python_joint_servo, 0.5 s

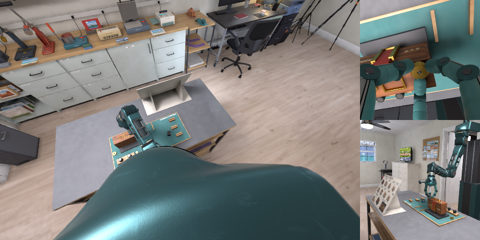R joints -13 21 90 24 -79 144, 522 147 138, -1 0 -100, -63 -78 1, 20, tips 0 -18 152, 15 9 151, -17 10 152. Torso joints 841. Base. Camera 91 -23 858, 46 -18 -87, -35 -94 0
arm.servo_j([-0.227, 0.360, 1.576, 0.416, -1.378, 2.513])
arm.gripper.move(0.020)
arm.move_thumb(0.000, -0.018, 0.152)
arm.move_index(0.015, 0.009, 0.151)
arm.move_middle(-0.017, 0.010, 0.152)
torso.move(0.841)
base.move(0.000, 0.000, 0.000)

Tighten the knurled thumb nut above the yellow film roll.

arm.servo_j([-0.269, 0.331, 1.623, 0.243, -1.299, 2.782])
arm.gripper.move(0.024)
arm.move_thumb(0.000, -0.020, 0.152)
arm.move_index(0.016, 0.010, 0.152)
arm.move_middle(-0.018, 0.011, 0.152)
